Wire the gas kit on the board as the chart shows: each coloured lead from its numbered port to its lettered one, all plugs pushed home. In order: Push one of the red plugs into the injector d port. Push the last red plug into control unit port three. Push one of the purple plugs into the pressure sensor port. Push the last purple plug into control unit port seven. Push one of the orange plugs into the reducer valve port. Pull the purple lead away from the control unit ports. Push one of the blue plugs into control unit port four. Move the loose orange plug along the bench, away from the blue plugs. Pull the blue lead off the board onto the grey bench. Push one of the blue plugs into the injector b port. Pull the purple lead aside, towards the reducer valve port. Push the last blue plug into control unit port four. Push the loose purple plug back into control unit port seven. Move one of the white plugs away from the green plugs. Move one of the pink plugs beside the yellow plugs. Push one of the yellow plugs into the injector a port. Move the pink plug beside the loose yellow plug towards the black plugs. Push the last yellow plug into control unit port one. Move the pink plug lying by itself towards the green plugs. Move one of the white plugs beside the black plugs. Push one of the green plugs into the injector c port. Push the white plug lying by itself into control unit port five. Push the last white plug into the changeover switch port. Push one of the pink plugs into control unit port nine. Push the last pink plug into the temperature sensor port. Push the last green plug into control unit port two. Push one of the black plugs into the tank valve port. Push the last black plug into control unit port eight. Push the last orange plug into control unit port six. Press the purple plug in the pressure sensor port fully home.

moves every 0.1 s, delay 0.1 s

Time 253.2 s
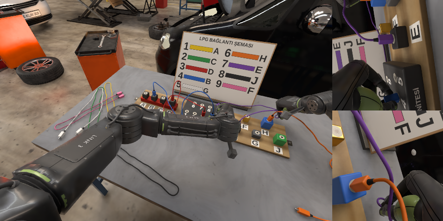C545 R631627367533594507479500598000t515544625i517553626m506545563r490543556l478542551e618557269 L551622363464563569411499454001t515465624i516443625m506455562r490457556l478458551e471578317 E512545

L499498500
L499498499
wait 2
L498499500t504484495i503516494
Lt499500500i500501500
Lt500502500i500498500
Lt500504500i499496500
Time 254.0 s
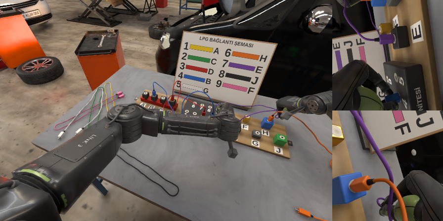C545 R630627367533594507479500598000t515544625i517553626m506545563r490543556l478542551e618556268 L551621362464564568411499454003t516466625i516442626m506455562r490457556l478458551e471578317 E512545

Lt500506499i499493499m500500502r500501502l500501501
Lt500506499i499492499m500503504r500504504l501503503
Lt499503500i499495500m500501505r500501505l500501504
R498497498 Lt499500500m500501508r500501503l501501503
R498491498 Li500501500r500499505l501500505
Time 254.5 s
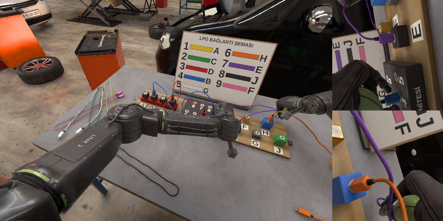C545 R630627366533594507479500598000t515544625i517553626m506545563r490543556l478542551e618556268 L551621363464564568411499454013t516473624i515434625m507457566r490460559l478460553e471578316 E512545

R497483498
R496476497 Li500501500m500500502l500501504
R496471496 Lm500500502r500500502l500500502
R495467495 Lm500500502
R494465494 Lr500501501
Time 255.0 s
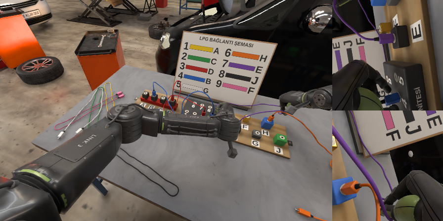C545 R630617366533594507479500598000t515544625i517553626m506545563r490543556l478542551e620552265 L551621363464564568411499454012t515472624i515434625m507457572r490459564l478461559e470578316 E512545

R492465491e504482493 Lr500501501
R490467488
R489471483
R487477479
R487485477
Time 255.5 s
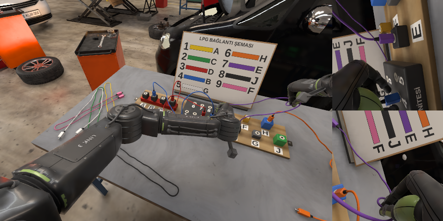C545 R626601360533594508479500598000t515544625i517553626m506545563r490543556l478542551e624544259 L551622363464564568411499454012t515472624i515434626m507457574r490460566l478461559e471578316 E512545

R487491476
R489496479
R492499483
R495499490
hold
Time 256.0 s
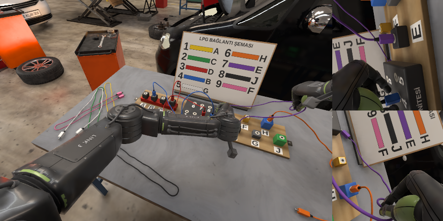C545 R620597349533594508479500598000t515544625i517553626m506545563r490543556l478542551e628543249 L551621363464564568411499454012t515472624i515434626m507457574r490460566l478461559e471578317 E512545

hold
hold
hold
hold
R498499499
hold
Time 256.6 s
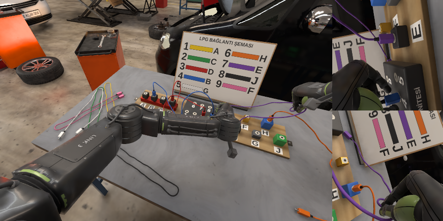C545 R620597349533594507479500598000t515544625i517553626m506545563r490543556l478542551e628543248 L551622363464564568411499454012t515472624i515434626m507457574r490460566l478461559e471578317 E512545

hold
hold
L501494495
L503487490
L507479484
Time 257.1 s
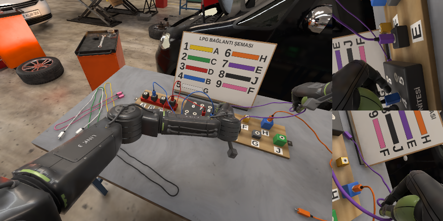C545 R620597349533594507479500598000t515544625i517553626m506545563r490543556l478542551e628543248 L551621362464564568411499454012t515472624i515434626m507457574r490460566l478461559e471578317 E512545

L509473479e511488500
L509469477499500499500e511485501
L506469478498499498500
L498474483496498495500
L489480489494498492500e487491507
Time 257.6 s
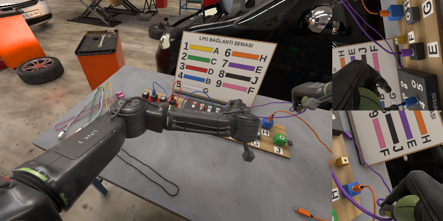C545 R620596349533594507479500598000t515544625i517553626m506545563r490543556l478542551e628543249 L556607352465565567411499454012t515472624i515434626m507457574r490460566l478461559e475572317 E512545

L482487495492497489500e477495509
L479491498492497488500
L478494499492497487500
L478494499493496487500
L478494499493496486500
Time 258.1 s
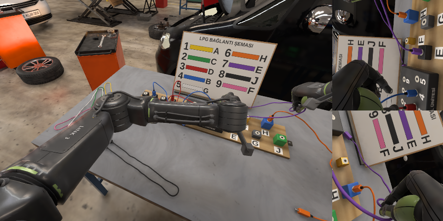C545 R620597349533594507479500598000t515544625i517553626m506545563r490543556l478542551e628543249 L548601348477579556414511450012t515472624i515434626m507457574r490460566l478461559e462572321 E512545

L478494498494496486500
L478494499495495486500
L478494499495494486500
L478494498496494485500
L478494498497494485500
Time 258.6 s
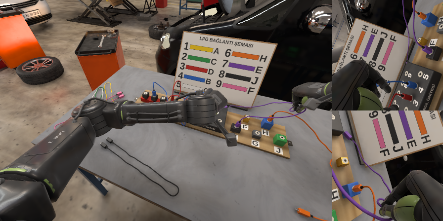C545 R620597349533594507479500598000t515544625i517553626m506545563r490543556l478542551e628543248 L537598348495589546424526440012t515472624i515434626m507457574r490460566l478461559e446579321 E512545

L478495498497494485500
L478495498497494485500e473512491
L478495498498493484500e473511490
L480495498499493485500
L485497498500494488500
